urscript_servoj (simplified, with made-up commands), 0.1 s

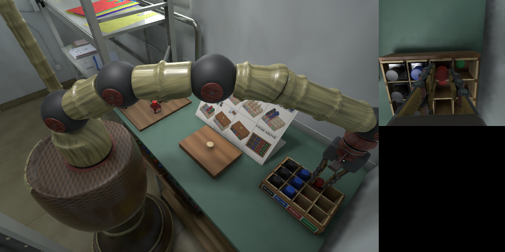R joints 27 61 10 38 0 70 -47, 770 -382 88, 0 0 -100, 34 -94 0, 25. Torso joints 263. Base. Camera 231 -543 715, 23 66 -72, 94 -35 -2
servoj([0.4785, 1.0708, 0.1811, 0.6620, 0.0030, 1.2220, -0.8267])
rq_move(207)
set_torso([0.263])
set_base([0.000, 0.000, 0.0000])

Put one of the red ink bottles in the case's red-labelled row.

servoj([0.4791, 1.0853, 0.1790, 0.6536, 0.0034, 1.2197, -0.8273])
rq_move(182)
